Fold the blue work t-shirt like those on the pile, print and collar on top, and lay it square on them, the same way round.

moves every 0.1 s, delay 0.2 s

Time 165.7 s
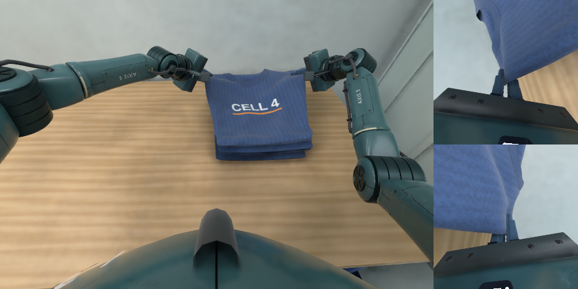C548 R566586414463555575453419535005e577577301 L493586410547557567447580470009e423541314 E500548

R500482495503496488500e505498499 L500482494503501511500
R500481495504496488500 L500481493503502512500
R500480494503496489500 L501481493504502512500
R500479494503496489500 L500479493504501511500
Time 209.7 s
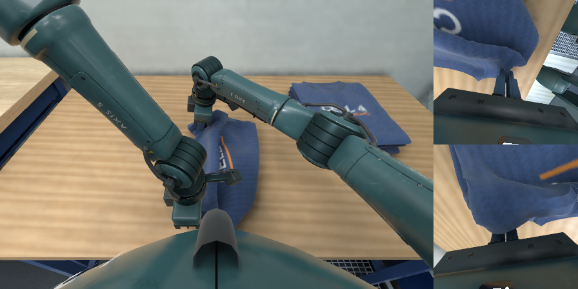C548 R486613373486597518499518402005e548561311 L486613301500600505500505400005e446495304 E500548

R500501500500500500515
hold
hold
hold
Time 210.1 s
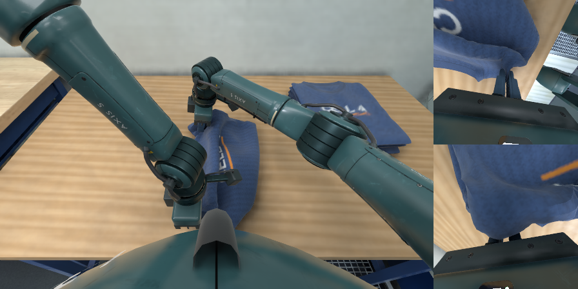C548 R486613373486597518499518402020e548562311 L486613301500600505500505400005e446495304 E500548

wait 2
R496498500500500498500
R493495501500500497504
R491494501500500497500
R493495501500500497506
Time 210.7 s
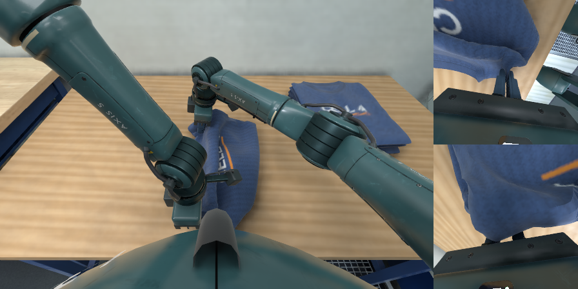C548 R485612373487598517499517402020e545560311 L486613301500600505500505400005e446495304 E500548

R494496501500500497500
R496497500500501497500
hold
R500499500500500499500
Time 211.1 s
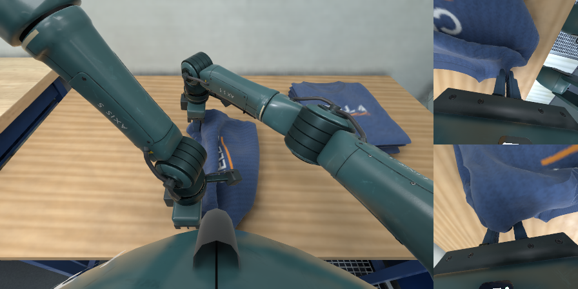C548 R482611374491598517500517402026e541558311 L486613301500600505500505400005e446495304 E500548

hold
R500500500500500500493
hold
hold
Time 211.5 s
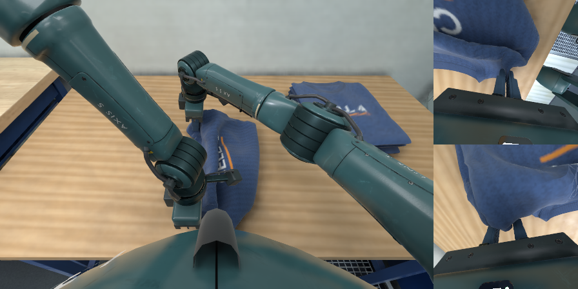C548 R482610374493598517499517402026e539557311 L486613301500600505500505400005e446495304 E500548

hold
R500500500500500500494
hold
hold
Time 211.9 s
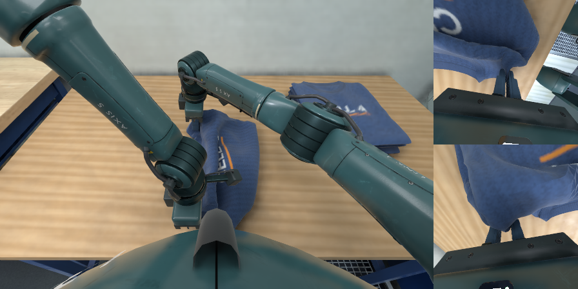C548 R482610374493598517499517402015e539557311 L486613301500600505500505400005e446495304 E500548

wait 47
R500500500500500500495
hold
hold
hold
R500500500500500500495
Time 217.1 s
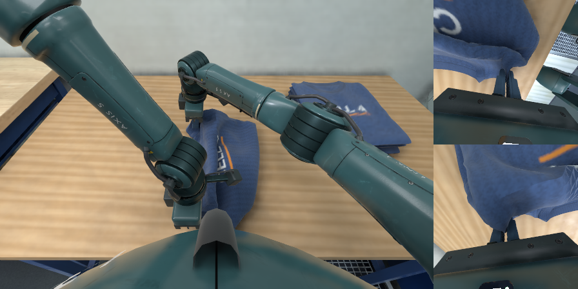C548 R482610374493598517499517402007e539557311 L486613301500600505500505400005e446495304 E500548

hold
hold
hold
hold
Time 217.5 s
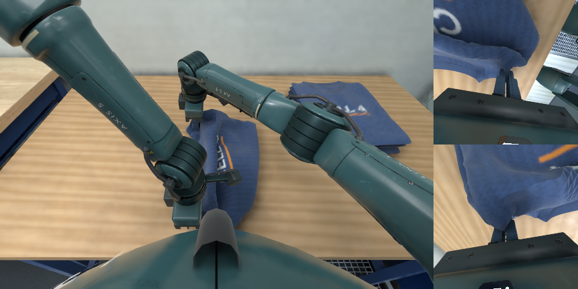C548 R482610374493598517499517402004e539557311 L486613301500600505500505400005e446495304 E500548

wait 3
R500499500 L500498500
R500494500e499494500 L500494500e499494500
R500487500e499487500 L500487500e500487500
R500480500e499480500 L500481500e500480500
R500476500e500477500 L500476500e498477499
R500472500e501475501 L500472500e496475498
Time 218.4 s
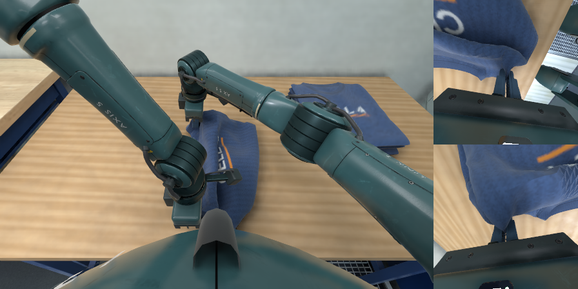C548 R482610374493598517499517402004e539556311 L486613301500600505500505400005e446494304 E500548

R500474500e500476501 L500474499e497476499
R500479500e500478500 L500479499500500500500e500479500
R500480500e499479500 L500480500e500479500
R500479500e500479500 L500479500e499479500
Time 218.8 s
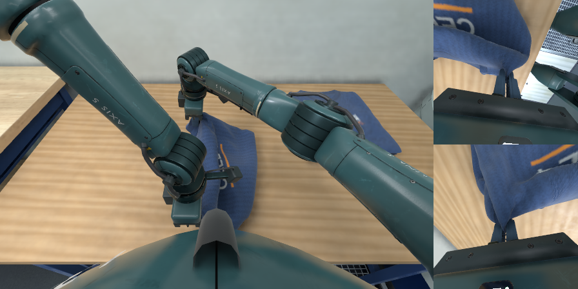C548 R482608374493598517499517402004e539555311 L486611301500600505500505400005e445493303 E500548

R500480500e500480500 L500480500e500480501
R500479500e500479500 L500479500e500479500
R500479500e499478500 L500479500e500478500
R500478500e500478500 L500478500e499478500
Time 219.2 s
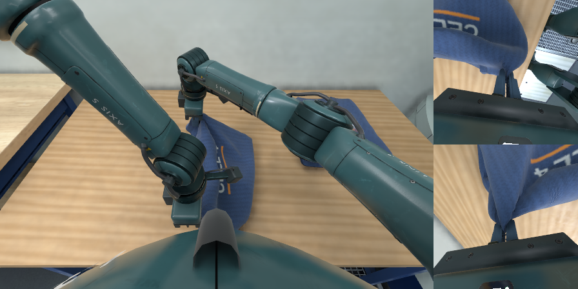C548 R482608374493598517499517402004e539556311 L486611301500600505500505400005e445494303 E500548

R500479500e499479500 L500480499e500480501
R500479500e500479500 L500480500e500479500
R500481500e499480500 L500481500e500480501
R500484500e499481499 L500484500e502482502
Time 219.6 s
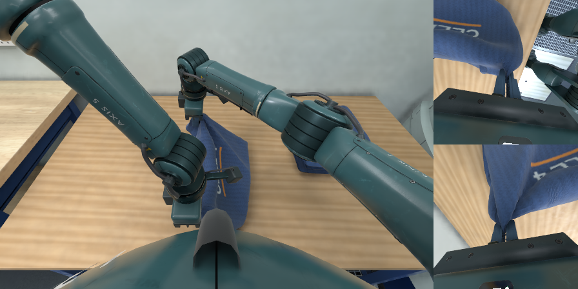C548 R482609374493598517499517402004e539555311 L486611301500600505500505400005e445493303 E500548

R499491500e499487499 L500490500e503488502
L500497500e502495501
R500500500
hold
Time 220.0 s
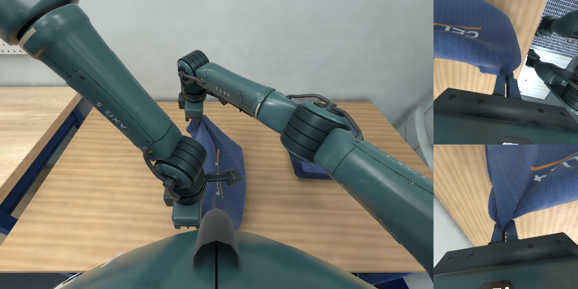C548 R482610374493598517499517402004e539557311 L486613301500600505500505400005e446495304 E500548

hold
hold
hold
hold
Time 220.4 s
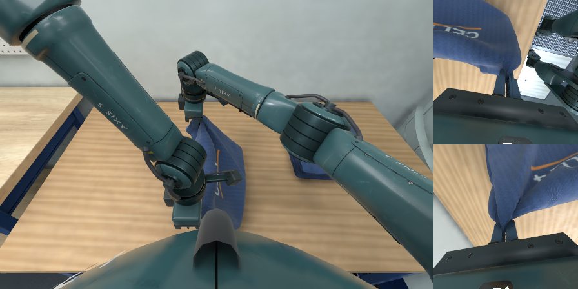C548 R482610374493598517499517402004e539557311 L486613301500600505500505400005e446495304 E500548

hold
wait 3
R510485502503500500500 L508484501500500497500
R520470504506500500500 L516468502501500494500
R526462505508500501500 L521460502501500493500
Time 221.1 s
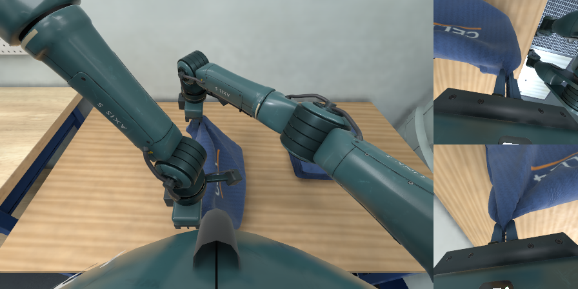C548 R482610374493598518499517402004e539557311 L486613301500600505500505400005e446495304 E500548

R524463504508500501500 L520461502500500494500
R523463505508500501500 L520462503500500494500
R522464505508500500500 L519462503501501493500
R522464505508500500500 L519462502501501493500
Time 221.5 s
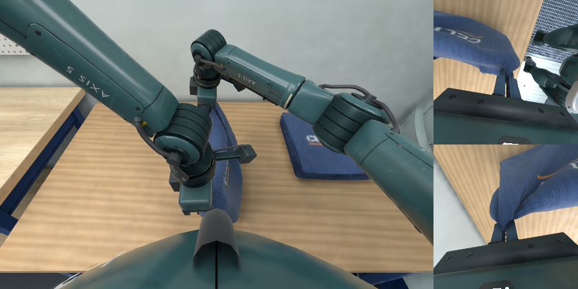C548 R492595376492595529499529404004e553554314 L495596302509599506501506400005e438489300 E500548

R522464504508501500500e522491500 L519463503501500493500e486491490
R521465505507501501500 L519464503500500493500
R521465505507500501500 L518464503500500493500
R520465505508500501500 L517464503501500493500
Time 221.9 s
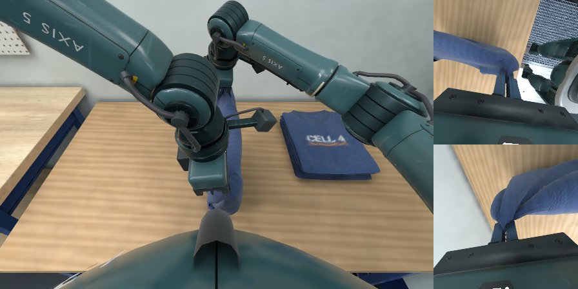C548 R502578378491591540498540409004e566549314 L504579303520598508501508400005e430484295 E500548

R519465504508500500500 L517464502501500493500
R518466504508500500500 L517465502501500494500
R517465504508500500500 L517465503500501494500
R516466505508501501500 L516465503500501493500e494496494
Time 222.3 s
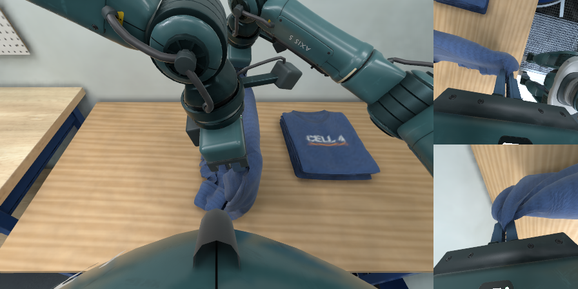C548 R509566379491587549498549413004e572545314 L510566304529595509502509400005e426483293 E500548

R516466505508501501500 L515465503501500493500e495495494
R515467504507500500500 L515466502501500493500e497496495
R516465504506500499500 L515466502501500494500
R516466504505501498500 L515465503501500494500
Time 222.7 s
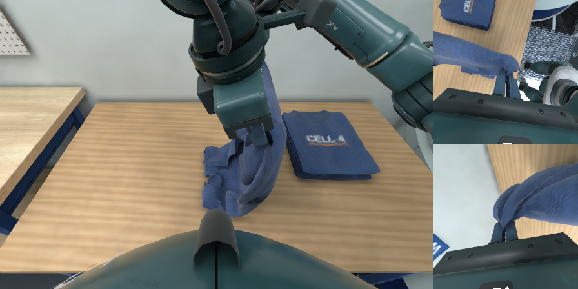C548 R517550381490580559497559420004e580539312 L517550305538592510502510401005e424481290 E500548

R516465504505501498500 L515465503501500494500
R515465503506501499500 L515465503501501493500
R514465503506501499500 L515466503501501493500
R514465504506501499500e502487498 L514466503500500494500
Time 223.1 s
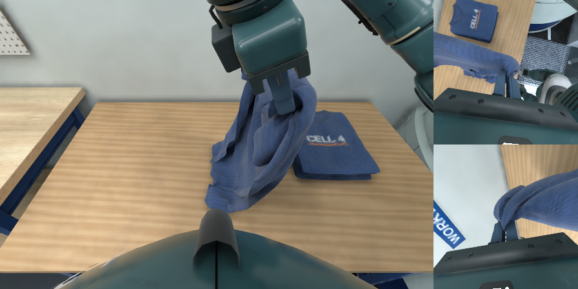C548 R523537382492576564498564423004e581534311 L522537306545589512503511401005e424480289 E500548

R514466504505501498500 L514466503501500494500
R513467504505501498500 L514466503501500494500
R513466503506501499500 L513467502501500494500e505494497
R512468503506500499500 L512469502501500494500e504495496
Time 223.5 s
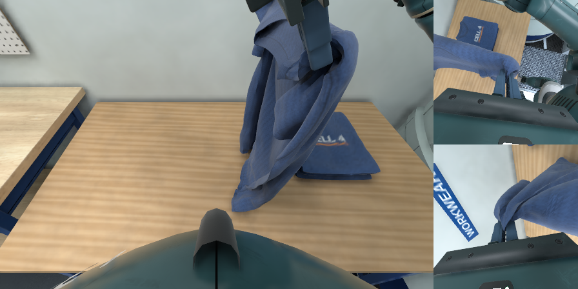C548 R529521384495571570498570429004e583525310 L529521308554583513504513401005e426479288 E500548

R511469503506500499500 L511469502501501493500e504496497
R509471503506501498500 L510471503501501493500e503498499
R508472504506501498500 L509472503501500494500e503498499
R507474503505501498500 L508474502501500494500
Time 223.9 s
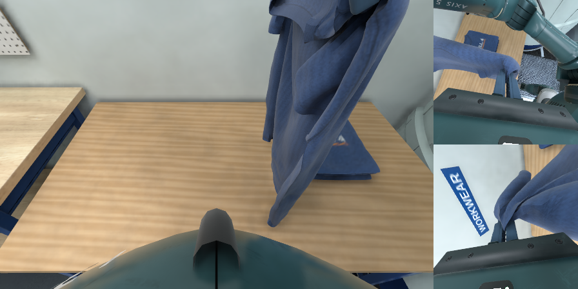C548 R533510385496566575498575434004e583521309 L533510309560579513504513401005e427478287 E500548

R506475503505501499500 L507475501501500494500
R504477502504500499500 L505477501500500495500
R504479502503500500500 L504479501500500496500
R504480502503500500500 L503480501
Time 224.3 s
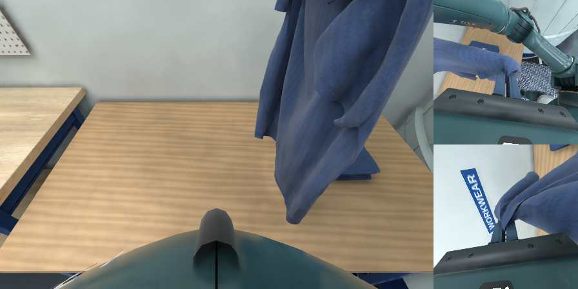C548 R536499386499561580499580439004e583516308 L536499309566574514505514401005e428477287 E500548

R503481502503500499500 L503481500501500498500
R503481501 L503482500501500498500
R502482501502501500500 L503483501501500498500
R502484501503501500500 L502483501500500498500
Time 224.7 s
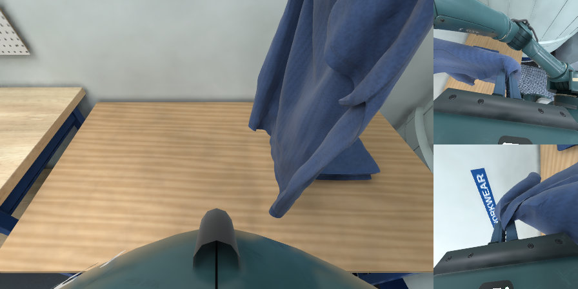C548 R538490387499558582500582442004e580510307 L538490310569571515506515401005e431476286 E500548

R502485502 L502484501500500498500
R502486501503500499500 L502486500501500498500
R501487501 L501488500501500498500
R500493501 L500492500
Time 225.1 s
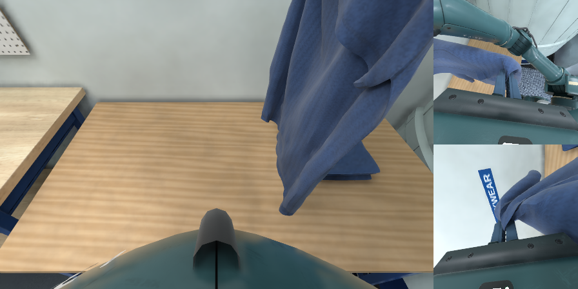C548 R539484387500555583500583445004e579506306 L538484310571569516507515401005e433475285 E500548

hold
hold
hold
L500500499
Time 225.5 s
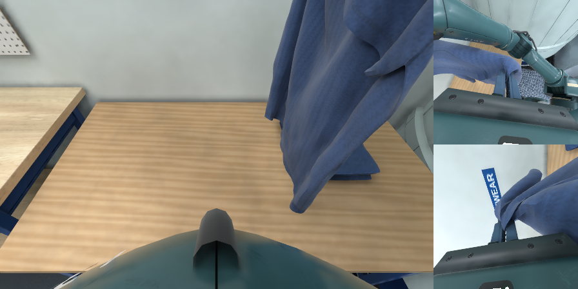C548 R539482387500555584500584445004e578505306 L538482310571568516507516401005e433475285 E500548

R500499500
hold
hold
R500500500
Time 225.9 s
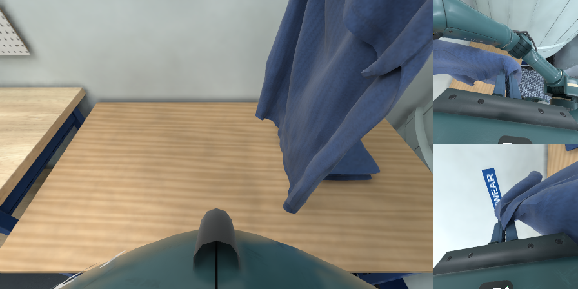C548 R539482387500555584500584445004e578505306 L539482310571568516507516401005e433475285 E500548

hold
hold
hold
hold
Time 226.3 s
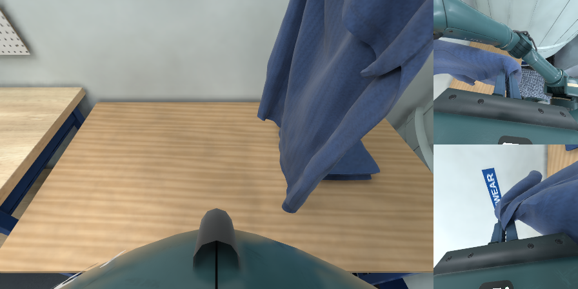C548 R539482387500555584500584445004e578505306 L538482310571568516507516401005e433475285 E500548

hold
hold
hold
hold
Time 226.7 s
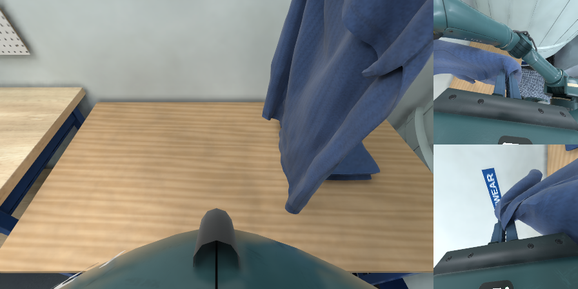C548 R539482387500555584500584445004e578505306 L538482310571568516507516401005e433475285 E500548

hold
hold
hold
hold
hold
